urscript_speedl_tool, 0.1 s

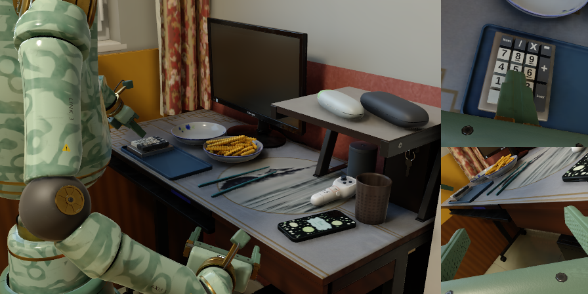R 9 531 889, 13 10 99, 95 27 -16, 110. L -249 514 1520, 52 76 40, 60 0 -80, 0. Base. Camera 579, 0 35 94, 100 1 0

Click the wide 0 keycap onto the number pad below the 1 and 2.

speedl(in_tool([0.000, 0.000, 0.000, 0.00, 0.00, 0.00]), a=5) # right
rq_move(0) # right
speedl(in_tool([0.006, 0.003, 0.003, -0.01, 0.04, -0.01]), a=5) # left
rq_move(253) # left
set_base([0.000, 0.000, 0.00])
